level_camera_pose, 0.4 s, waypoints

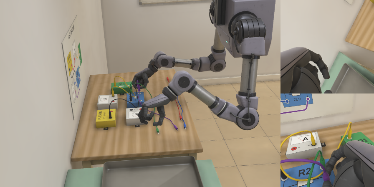R -57 851 1877, -21 79 -57, -87 11 47, 0, tips 15 34 108, 22 55 110, 5 45 62, -12 44 55, -28 41 51. L -4 713 1217, -19 90 -38, 97 12 -21, 10, tips 15 -29 108, 22 -64 109, 5 -44 74, -11 -40 66, -27 -38 59. Base. Camera 918, -2 42 91, 100 6 0
R486713719479579443413511547000t500500500i500500500m500500500r500500500l500500500 L499678554481590462597512479010t500500500i500500500m500500500r500500500l500500500 B500500500

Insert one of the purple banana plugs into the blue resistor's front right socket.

R486714719479579443413511547000t503517492i499484489 L499678554481590462597512479011t499501500i500499500r500500499
